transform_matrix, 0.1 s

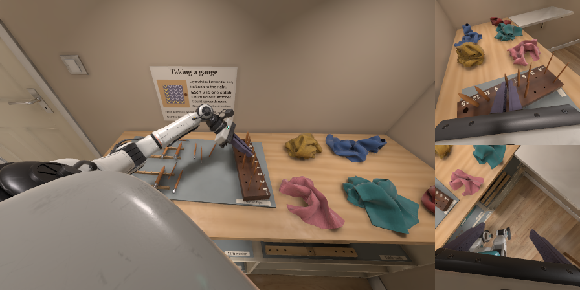R 274 -280 331, 15 3 -99, -29 -95 -8, 128. L 561 261 100, 35 -68 -64, -89 -46 0, 7. Base. Head 42 41. Camera 132 57 544, 56 51 -66, 67 -74 0
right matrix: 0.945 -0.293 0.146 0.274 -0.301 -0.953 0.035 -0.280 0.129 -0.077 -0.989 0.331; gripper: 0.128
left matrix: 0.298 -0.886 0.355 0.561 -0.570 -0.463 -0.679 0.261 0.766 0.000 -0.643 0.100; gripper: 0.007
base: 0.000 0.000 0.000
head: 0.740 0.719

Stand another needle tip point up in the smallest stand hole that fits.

left matrix: 0.299 -0.886 0.355 0.561 -0.570 -0.464 -0.678 0.261 0.765 0.000 -0.643 0.100; gripper: 0.022
head: 0.738 0.720
